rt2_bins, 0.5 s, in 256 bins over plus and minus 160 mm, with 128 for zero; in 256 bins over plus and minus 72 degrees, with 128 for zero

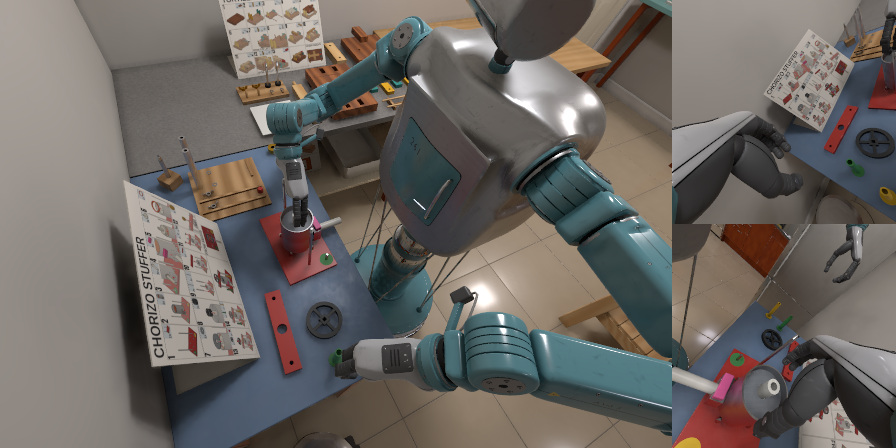R 407 -95 176, 2 -1 -100, 21 98 -1, 88, tips 15 -4 124, 21 98 125, 4 98 125. L 449 329 301, 0 0 -100, -90 43 0, 35, tips 15 -22 124, 21 -72 125, 4 -72 125. Base. Camera 583 363 840, -31 -47 -83, -90 42 10

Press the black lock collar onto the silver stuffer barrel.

0 118 95 133 128 128 128 80 128 138 128 128 118 128 128 119 128 128 128 128 128 128 128 162 128 128 128 128 128 128 128 128 128 128 128 128
